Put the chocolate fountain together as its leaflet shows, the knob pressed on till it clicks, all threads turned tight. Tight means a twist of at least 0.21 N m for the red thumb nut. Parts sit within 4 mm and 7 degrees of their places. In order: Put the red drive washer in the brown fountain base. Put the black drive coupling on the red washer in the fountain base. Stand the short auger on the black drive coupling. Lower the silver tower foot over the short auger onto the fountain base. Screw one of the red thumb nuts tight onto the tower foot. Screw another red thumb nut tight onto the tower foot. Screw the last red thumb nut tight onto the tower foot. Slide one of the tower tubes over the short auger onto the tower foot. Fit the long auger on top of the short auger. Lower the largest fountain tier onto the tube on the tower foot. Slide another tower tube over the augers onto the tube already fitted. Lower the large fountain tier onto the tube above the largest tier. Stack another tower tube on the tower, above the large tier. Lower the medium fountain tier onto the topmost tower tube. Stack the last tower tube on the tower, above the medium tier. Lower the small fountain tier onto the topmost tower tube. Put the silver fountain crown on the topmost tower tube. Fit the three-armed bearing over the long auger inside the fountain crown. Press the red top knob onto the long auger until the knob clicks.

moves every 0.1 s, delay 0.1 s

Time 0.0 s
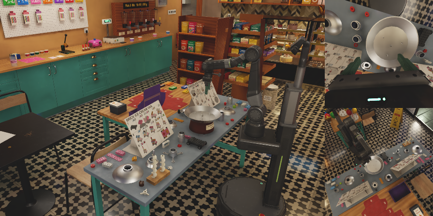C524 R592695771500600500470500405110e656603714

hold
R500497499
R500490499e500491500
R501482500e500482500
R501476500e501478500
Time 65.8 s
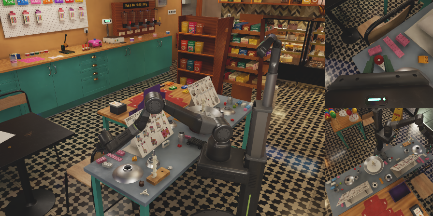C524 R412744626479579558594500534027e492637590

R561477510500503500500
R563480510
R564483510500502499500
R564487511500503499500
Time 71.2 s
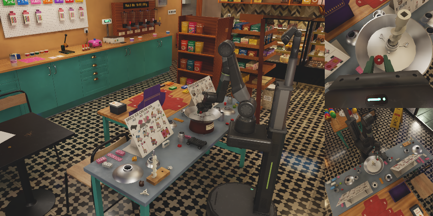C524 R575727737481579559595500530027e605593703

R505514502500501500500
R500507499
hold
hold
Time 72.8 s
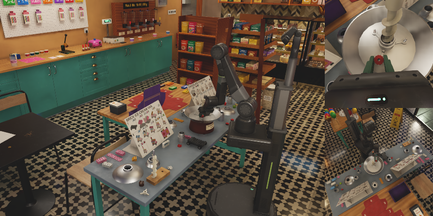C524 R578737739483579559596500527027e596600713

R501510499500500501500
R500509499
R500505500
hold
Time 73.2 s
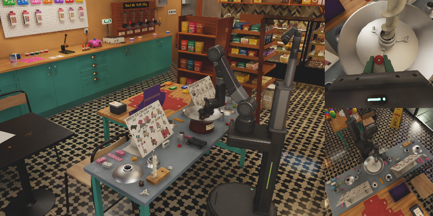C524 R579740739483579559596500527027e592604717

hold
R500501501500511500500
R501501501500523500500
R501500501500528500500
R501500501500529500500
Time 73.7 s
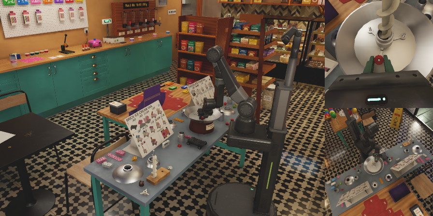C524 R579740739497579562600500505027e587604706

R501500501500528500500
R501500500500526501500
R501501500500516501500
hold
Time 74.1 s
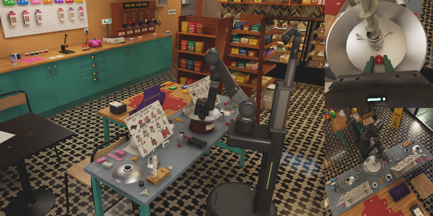C524 R579740739521579558594500466027e582605697

R500501501500501500500
hold
hold
R500501501500500501510
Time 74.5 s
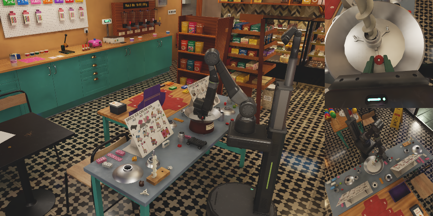C524 R579740739522579558593500464027e582605697

R500501500500500501504
hold
hold
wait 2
R501499498500498500500
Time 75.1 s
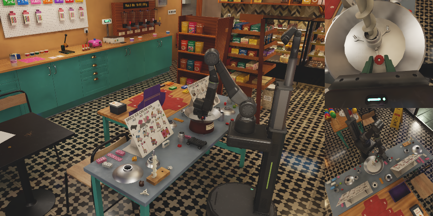C524 R579740739522579558593500464031e582605697

R500500488500488500500
R501501483500480500500
R504501506500485500500
R507501533
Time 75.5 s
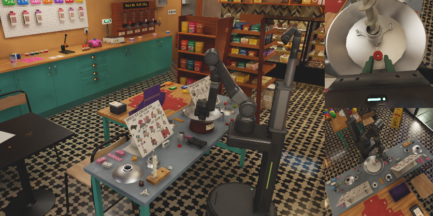C524 R579741735510578561599500483031e583605699

R503501531
R498500510
R493499479500500500500
R493499460
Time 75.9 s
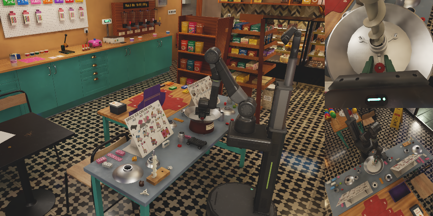C524 R580741745509579561599500484031e585605706

R497499468
R504499490
R509500521
R508500541
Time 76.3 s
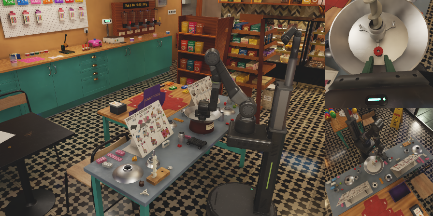C524 R579741733509579561599500485031e582605696

R503500532
R497499509
R493499478
R493499459
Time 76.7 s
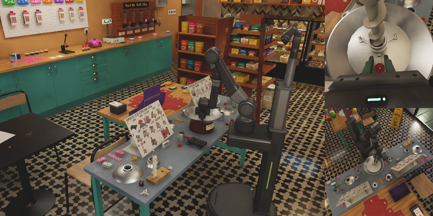C524 R579741744510579561599500484032e584605703

R497499467
R504500490
R508500521
R508500541
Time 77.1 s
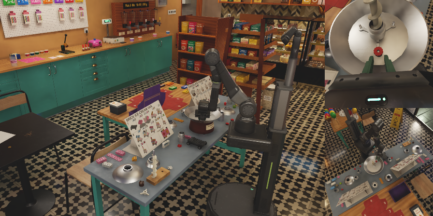C524 R579741733509579561599500485031e582605696

R504500532
R497499508
R492499478
R493499459
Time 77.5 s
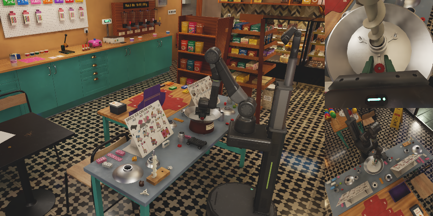C524 R580741745509579560599500485031e585605707

R497499467
R503499490
R508500521
R509500540
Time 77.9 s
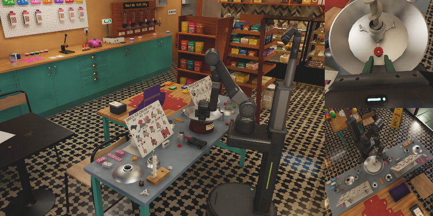C524 R578741734509579561599500485031e582605696

R503500531
R497500509
R493499478
R494499459
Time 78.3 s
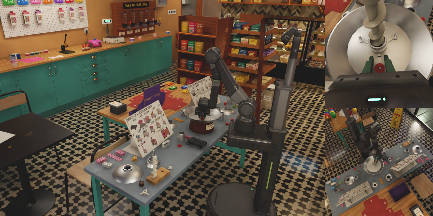C524 R579741745509579560599500485031e585605707

R497499467
R503499490
R508500521
R509500541
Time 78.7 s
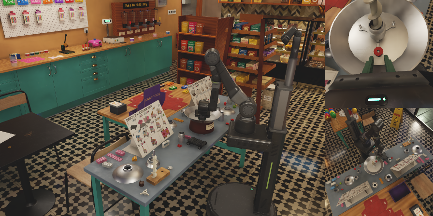C524 R579741735509579561599500485031e583605700

R503500532
R497500509
R493499478
R493499459
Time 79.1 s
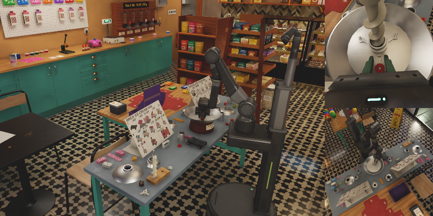C524 R579741744510579561599500484031e584605703

R497499467
R503499486
hold
R503500500
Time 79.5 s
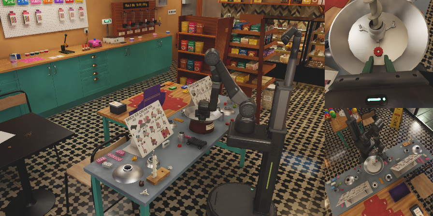C524 R578741733509579561599500485031e582605695

hold
hold
R504499523
R506499542
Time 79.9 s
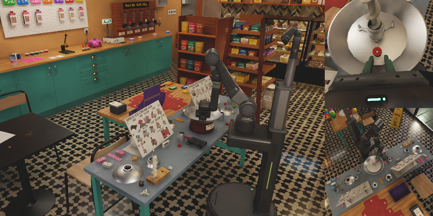C524 R579741733509579561599500485031e582605695

R504500534
R497500509
R492499478
R493499459
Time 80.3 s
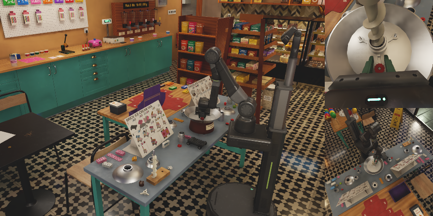C524 R579741744510579561599500484031e584605703

R497499467
R504499490
R509500521
R508500540
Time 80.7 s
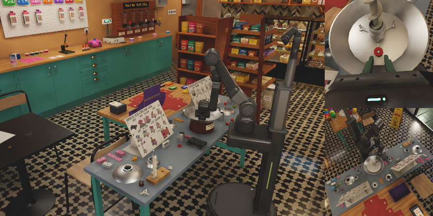C524 R579741735509579561599500485031e583605700

R504500532
R497499509
R492499478
R493499459
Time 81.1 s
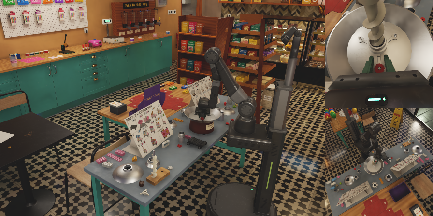C524 R579741744509579561599500484031e584605703

R497499467
R503499489
R508500521
R508500541
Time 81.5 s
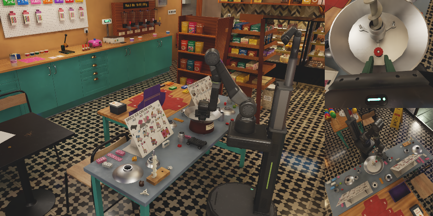C524 R578741733509579561599500485031e582605695

R503500532
R498500508
R493499477
R493499459
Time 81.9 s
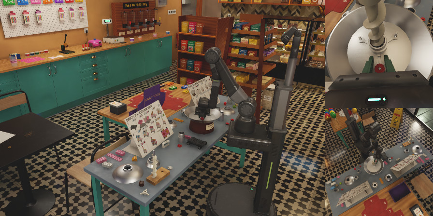C524 R580741745509579560599500485031e585605707

R497499466
R503500489
R508500521
R509500541
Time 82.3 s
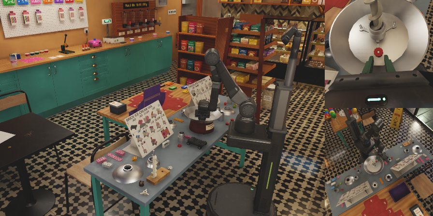C524 R578741733509579561599500485031e582605696

R504500532
R498500509
R493499478
R494499461501500500503
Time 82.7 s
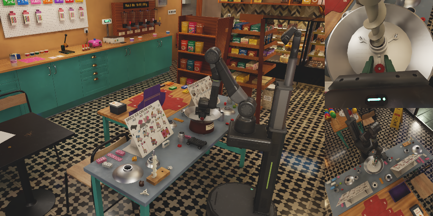C524 R580741745509579560599500485031e585605707

R498499481
R503499510500499500500
R504500518499491500500
R501500508500482500500
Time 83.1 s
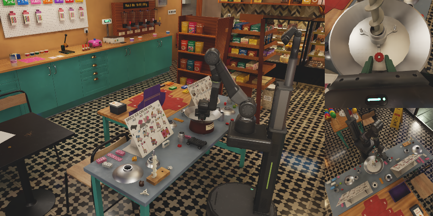C524 R579741740508579561599500487034e584605704

R500499500500477501500
R499500498500478501500
R500500499500487500500
hold
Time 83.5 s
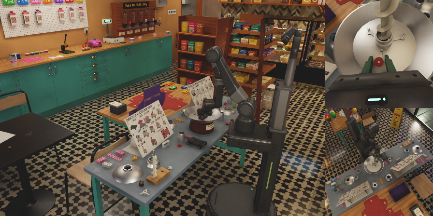C524 R579741740490578561599500515034e589605713

hold
hold
hold
R500500499500500500466
hold
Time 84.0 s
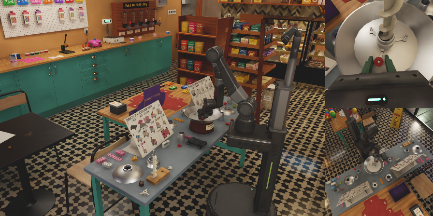C524 R578741740488579561598500519034e589605714

R500499499
hold
hold
hold
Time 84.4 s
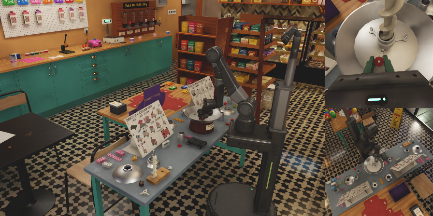C524 R578741740488579561598500519027e589605714

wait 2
R501499500500509500500
R502499500500519501500
R502499499500523501500
R502499499500524501500
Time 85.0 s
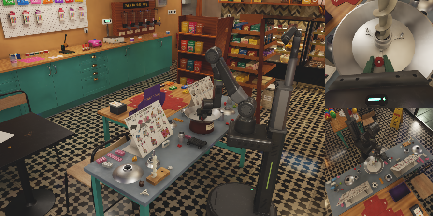C524 R579741740499579562600500502027e587605709

R502499499500525501500
R502499498500525501500
R502499498500525500500
R502499497500524500500
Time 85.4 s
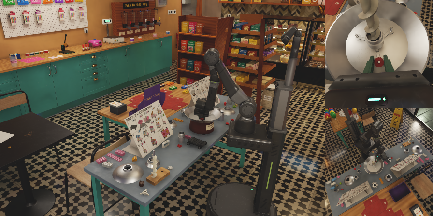C524 R580741741519579558595500469027e582606700

R501499497500516500500
hold
hold
hold
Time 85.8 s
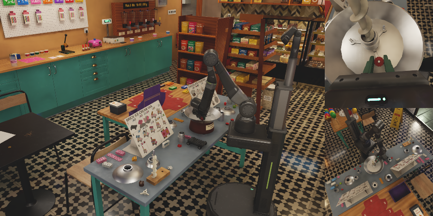C524 R580741740530579554588499453027e580607696

R500499499501501501517
hold
hold
hold
hold
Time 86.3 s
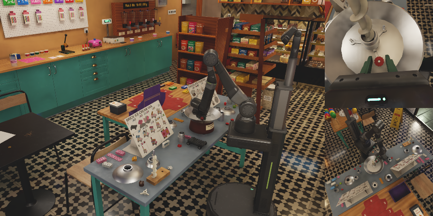C524 R580741740529579554588500452044e580607696

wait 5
R502500500
hold
hold
hold
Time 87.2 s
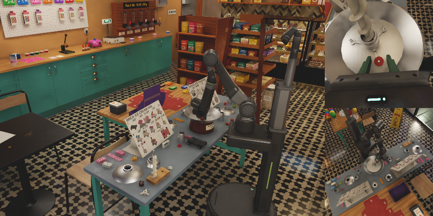C524 R580741740529579554588501452044e580607696

R498496495
R495492489
R491483481
R490473476500502500504
R504461479500512500500
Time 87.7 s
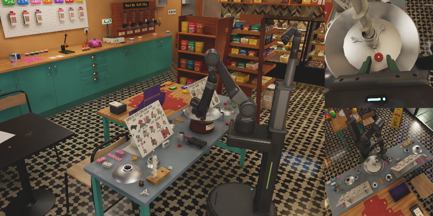C524 R577737735529579554588501452044e583604691

R522455485500523500500
R540460496499531500500
R552468505499536499500
R557477514500537499500
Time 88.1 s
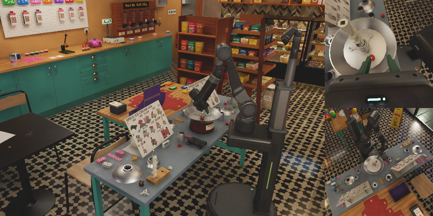C524 R585720729544579543569501428048e600593687

R557484520500536499500
R557492525500535499500
R555498528500535499500
R552504531501535499500
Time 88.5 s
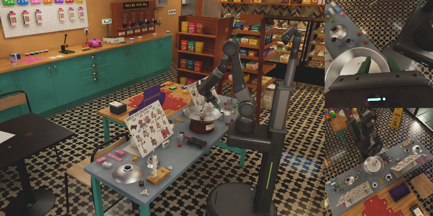C524 R609713736559579513522499403048e612589697

R550508533501535499500
R546513534500535499500
R543518535500535499500
R540523537501536499500
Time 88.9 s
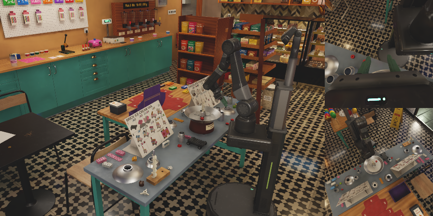C524 R633717752557579476463498407048e618594723

R536526538501537498500
R532530538501538498500
R528533538501538499500
R524536538500538500500
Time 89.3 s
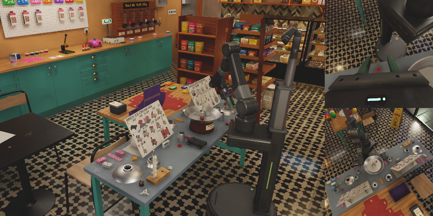C524 R647729768536578449419500442048e628608750

R520538538500538500500
R516540538501538499500
R512541537501538499500
R509538534501535500500
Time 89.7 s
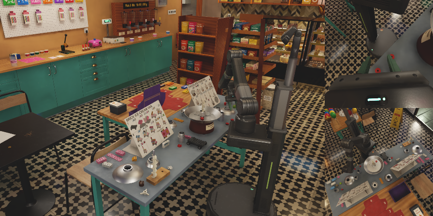C524 R655744784507578438401500489048e639622767

R506533529501529500500
R503523520501520500500
R501513511501512500500
R501505505500506500500
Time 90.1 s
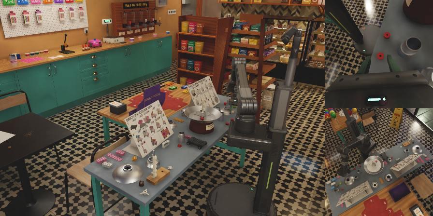C524 R658758796480578441406500533048e651638778

R500501501
hold
hold
hold
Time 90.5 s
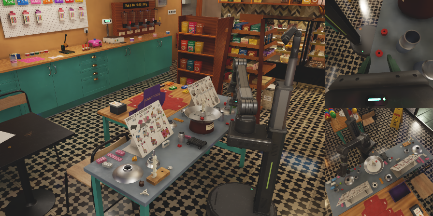C524 R658760798477578442407500538048e653640778

hold
R499499499
R498499498
hold
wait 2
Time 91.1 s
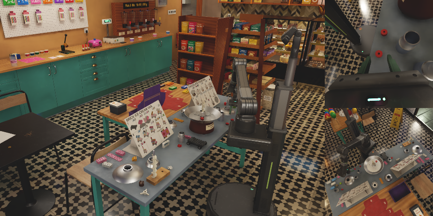C524 R658760798477578442407500538048e652639778

R498504495501500500500
R497510490
R495516485
R494521483501500500500
R495520488
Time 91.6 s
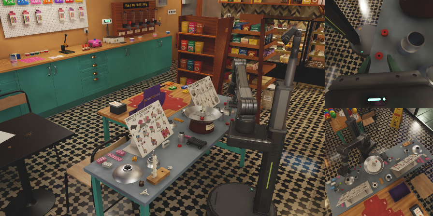C524 R656765793477579443407500538048e651641779

R497515493
R498508497
hold
R500500499
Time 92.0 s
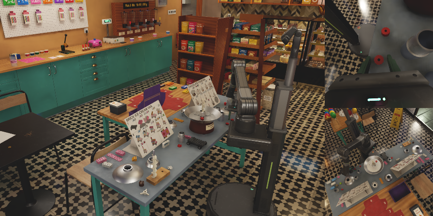C524 R655771790477579443407500538048e651644781

hold
R500499499500500500460
R500499499500500500460
R500499499500500500460
R500500499500500500460
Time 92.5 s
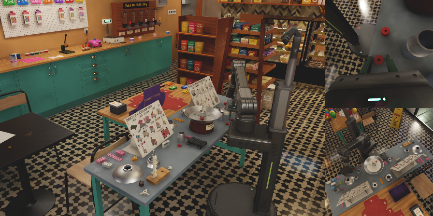C524 R655771790477579443407500538027e651644780

hold
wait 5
R500493500
R499484499
R496470496500502500500
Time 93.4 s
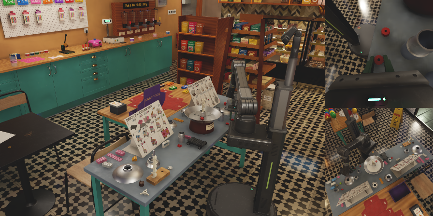C524 R655770791477579443407500538026e651643780

R493458493500503500500
R487449489500505500500
R479445486500506500500
R471446483500507500500
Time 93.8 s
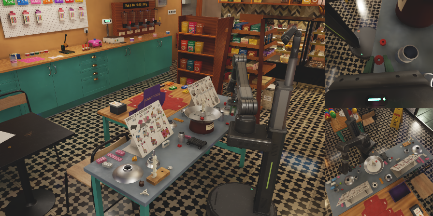C524 R652753788474579445409500542026e650628772

R465451481500506500500
R458458478500506500500
R453465476499507500500
R449474475499507500500
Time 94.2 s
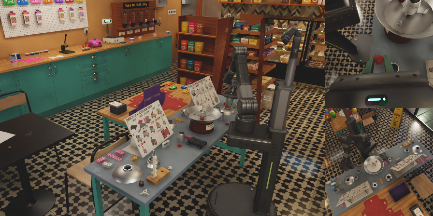C524 R636732780470580448414500551026e643610755

R446483473500508501500
R444494471500509501500
R446505471500510501500
R454515475500511501500
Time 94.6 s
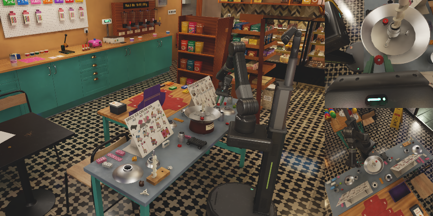C524 R610724767463580453421500562026e630600741

R465522480500510501500
R481522488
R494517496500502500500
R500509499
